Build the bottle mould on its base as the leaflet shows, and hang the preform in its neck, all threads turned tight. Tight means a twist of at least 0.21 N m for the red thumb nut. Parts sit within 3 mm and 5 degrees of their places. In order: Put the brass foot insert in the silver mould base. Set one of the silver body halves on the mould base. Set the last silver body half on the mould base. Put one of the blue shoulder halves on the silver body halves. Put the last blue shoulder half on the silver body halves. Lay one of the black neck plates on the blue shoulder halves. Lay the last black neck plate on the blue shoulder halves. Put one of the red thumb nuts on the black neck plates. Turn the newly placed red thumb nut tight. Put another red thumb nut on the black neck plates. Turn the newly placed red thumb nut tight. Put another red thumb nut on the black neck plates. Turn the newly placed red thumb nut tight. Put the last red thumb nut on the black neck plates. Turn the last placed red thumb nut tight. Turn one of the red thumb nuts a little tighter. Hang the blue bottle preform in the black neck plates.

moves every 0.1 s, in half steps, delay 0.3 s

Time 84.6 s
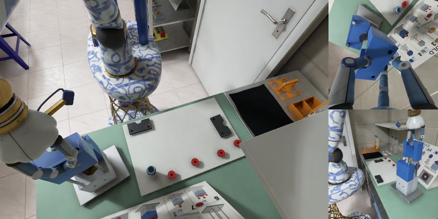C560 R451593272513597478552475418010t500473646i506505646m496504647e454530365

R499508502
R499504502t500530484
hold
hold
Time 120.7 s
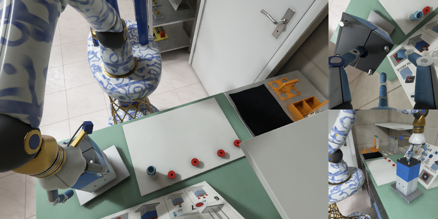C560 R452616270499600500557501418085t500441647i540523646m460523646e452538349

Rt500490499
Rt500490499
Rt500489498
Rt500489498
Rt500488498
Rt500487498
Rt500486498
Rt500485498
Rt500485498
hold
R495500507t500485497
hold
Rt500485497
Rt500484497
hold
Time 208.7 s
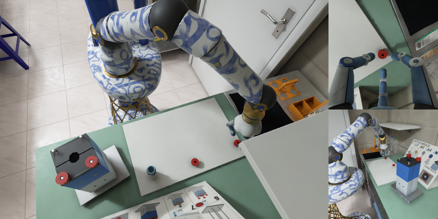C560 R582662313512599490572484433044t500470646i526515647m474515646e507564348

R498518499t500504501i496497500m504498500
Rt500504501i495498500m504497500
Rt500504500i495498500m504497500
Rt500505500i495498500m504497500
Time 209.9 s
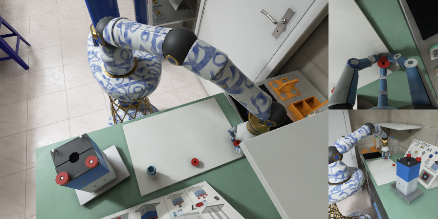C560 R582671312500600500573500432023t500481647i517509647m482510647e514579345

Rt500526484m536478470
hold
R500496500
R500480500493500497500
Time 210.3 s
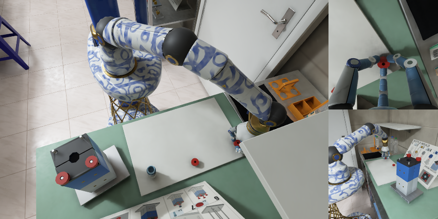C560 R582671312500600500573500432021t500483645i516508646m483511646e514579345

R499456502481500494500i464482471
R498426504470500489500
R495406502466498487500
R473396486477488492500
R450396469487476499500
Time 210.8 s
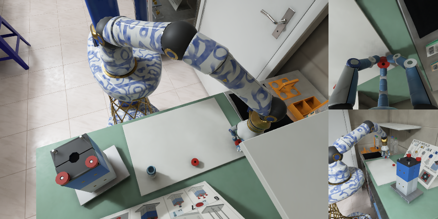C560 R582667312503600493573494432021t500483645i516508646m483511646e513573347

R426406454492468503500
R411418448492462508500i463483471m536478469
R401428446492456509500
R396434448492454509500
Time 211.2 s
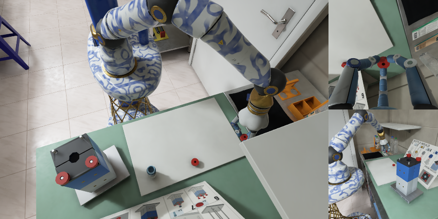C560 R577646309511597476578477441021t500483645i515509646m482511646e503554355

R390438452492454509500
R389442455491456511500
R385446458491456511500
R383450462493454512500
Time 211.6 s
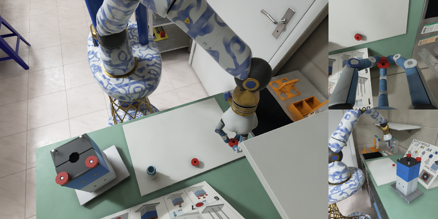C560 R557630298514595473593478470021t500483645i515510646m482510646e484541355

R379452467492454514500
R378454468492454514500
R376456474492454514500
R374460478494454515500
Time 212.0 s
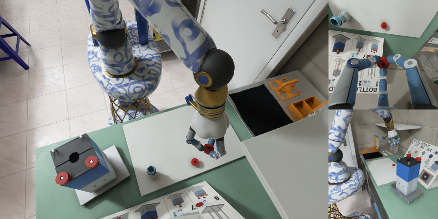C560 R532618289516595472599485504021t500483645i515510646m482510646e467533360

R373464481495456517500
R374464484496456518500
R371468489499456517500
R370472493501456518500t500525485m538480469
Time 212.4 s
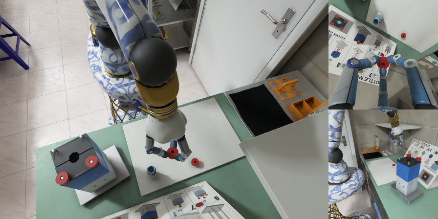C560 R505609284516594471592496538021t500483645i514510646m482510646e455528369

R369476495504454517500
R369480499507454518500
R368486503509456519500e463508484
R369494506513458519500
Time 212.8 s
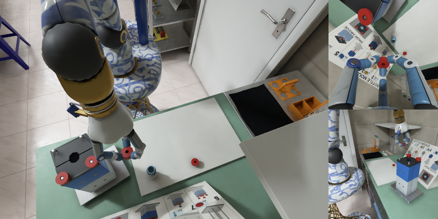C560 R478602282514596475575507566021t500483645i514510646m481510646e450527374

R374506508519460517500
R389520508521462518500
R422532507518474514500
R457536503513486510500
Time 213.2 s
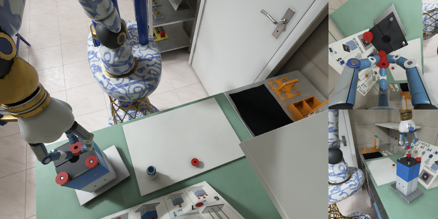C560 R449598283508599485547509588021t500483645i514510646m482510646e443528372

R485522500507494505500
R496508500
hold
hold
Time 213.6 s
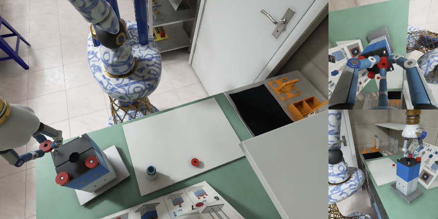C560 R432604285501600499528501596021t500483645i514510646m482510646e436532365

R501500498
hold
R501500498t499524486i464483472m539480468
hold
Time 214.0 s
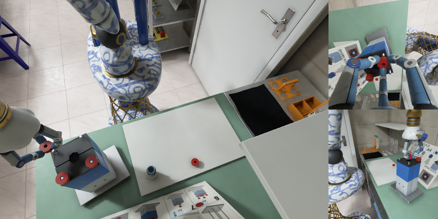C560 R431605285500600500528500596021t500483645i514510646m482510646e436532365

hold
hold
R500506500
R498514499
R498518499
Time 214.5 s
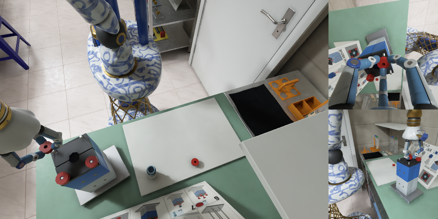C560 R431605284500600500528500596021t500483645i514510646m482510646e436532365

R498516499
R500512500
R502510501
R504508502
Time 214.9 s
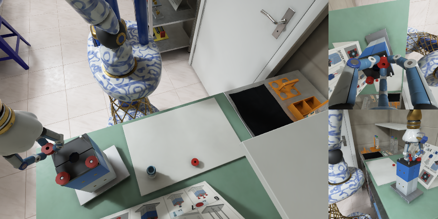C560 R431608284500600500528500596021t500483645i514510646m482510646e435532364

R504508502
R504510502t499524486m539481467
R502512501t499524486
R501508498t499523487i464483472
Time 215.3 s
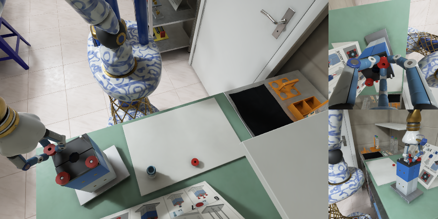C560 R431610284500600500528500596021t500483645i514510646m482510646e435533364

hold
hold
hold
R501502498
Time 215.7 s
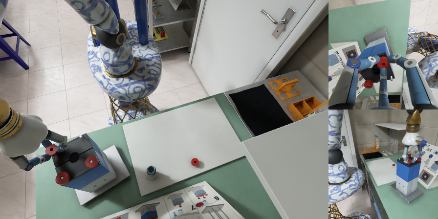C560 R431612285500600500528500596021t500483645i515510646m482511646e435533364

R501504498
R501506498
R503506499500508500500
R500506500500548500500
R500506500500594500500
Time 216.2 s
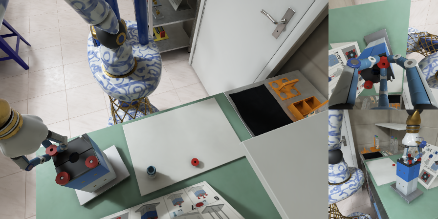C560 R431612285500600500528500596021t500483645i515509646m483511646e435533364

R500506500500616500500
R500506500501620498500t499523487i462486472m537479468
R502506501501620498500
R502506501502620501500
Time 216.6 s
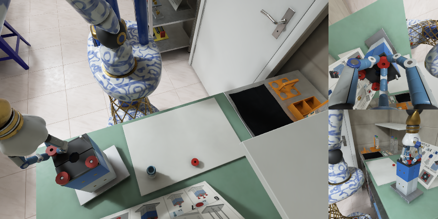C560 R431612285500600500560500580021t500483645i516508646m484511645e436532364

R502506501502622501500
R502506501501622498500t499523487i462487472m536478468
R502506501501620498500
R502506501502620501500
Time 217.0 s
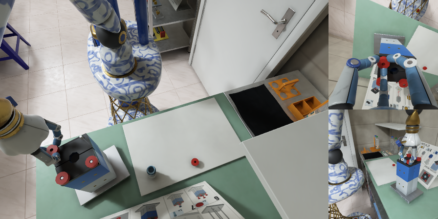C560 R431612285500600500600500504021t500483645i516508646m484511645e440532363

R503506499502620501500
R503506499500622500500
R503506499500620500500e505500498
R503506499501620498500
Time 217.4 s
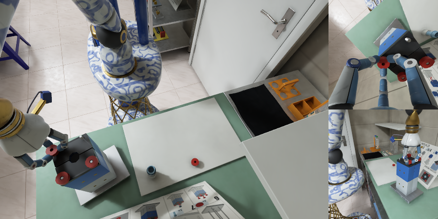C560 R432612285500600500566500425021t500483645i515509646m483511645e443531363

R501506498501622498500
R501506498500622500500
R501506498502620501500t499523487i463487472
R501506498501620498500
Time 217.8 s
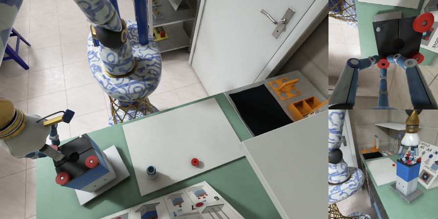C560 R432612285500600500482500402021t500483645i515509646m483510645e445531363

R501506498501622498500
R501506498500622500500
R501506498500620500500
R500506500500620500500
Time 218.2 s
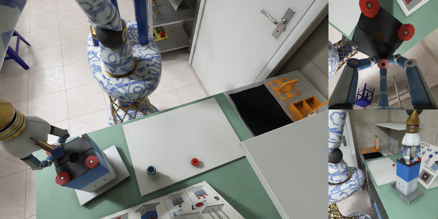C560 R432612285500600500412500453021t500483645i515509646m482510645e447532362

R500506500500620500500
R500506500501620498500t499517491i472487481m531483478
R500506500501620498500t500506498i489496496m512493495
R500506500500614500500t500499500i500501500m500500501e506502496
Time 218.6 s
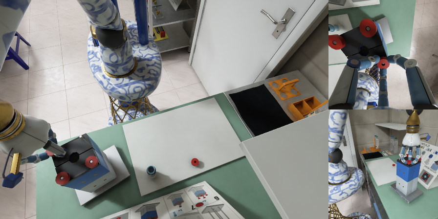C560 R432612284500600500408500539021t500483645i515510646m482510645e450532361

R501506498500572500500t500499500i500501500m499500500
Rt500498500i500501500m498500500
Rt500498500i500501500m498500500
Rt500497500i501502500m497501500
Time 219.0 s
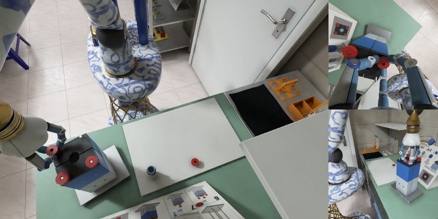C560 R431612284500600500471500596023t500481646i517510646m482511646e452532360

Ri501502499m498501499
hold
R502500501500490500500m501499500
R500500500500446500500
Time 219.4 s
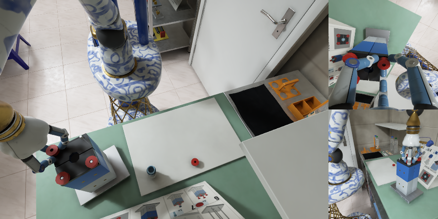C560 R431613284500600500482500598028t500479646i518511646m479512646e452532360

R500500500500402500500
R499498502500386500500i501500500
R499498502500382500500t500499500i502501501m500501500
R500498500500380500500
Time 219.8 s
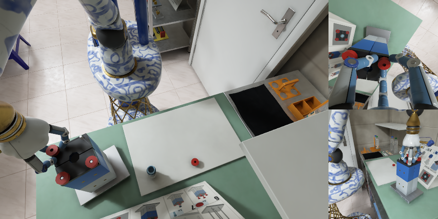C560 R432613284500600500465500594031t500478646i519512646m479512646e452532360

R500500500500380500500t500498501m499501500
R500500500500382500500i502500500
R500500500500380500500
R500498500500380500500t500499500
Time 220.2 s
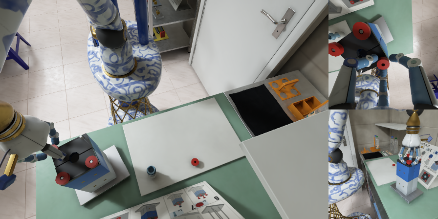C560 R432613284500600500406500533032t500477646i520513646m479512646e450532361

R500498500500382500500t500499500
R499498502500382500500
R500500500500380500500t500499500
R500500500500380500500
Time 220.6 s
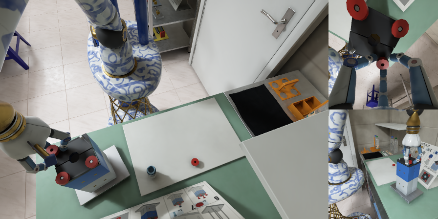C560 R432613284500600500415500447034t500475646i522513646m478513646e447532361

R500500500500380500500
R500498500500380500500
R500498500500380500500
R500500500500382500500
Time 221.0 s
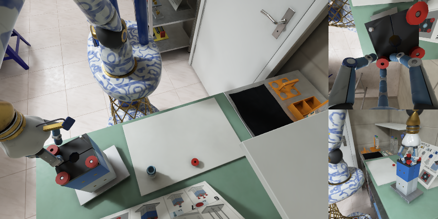C560 R432613284500600500488500401035t500474646i522513646m478513646e445532362

R502500501500382500500e481500503
R502498501500382500500
R499498502500380500500
R500498500500380500500
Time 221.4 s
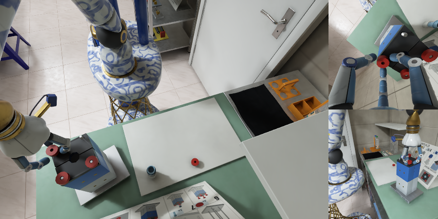C560 R432613284500600500570500429035t500474646i522513646m478513646e443532362

R500498500500380500500t500503500i498499500m502499500
R500500500498382499500t500505500i497498500m503498500
R499500502498382499500m503498500
R499498502497380501500t500505500i497498500m504498500
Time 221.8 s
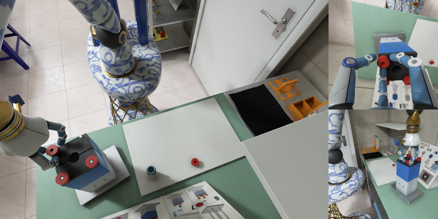C560 R432612285500600500599500511035t500474646i522513646m478513646e439532363

R500498500499402502500t500505500i497498500m504498500
R500500500500490500500t500499500i496498500
R502500501501576498500i496498500m500501500
R502500501500612500500t500505498i496498498m504497498
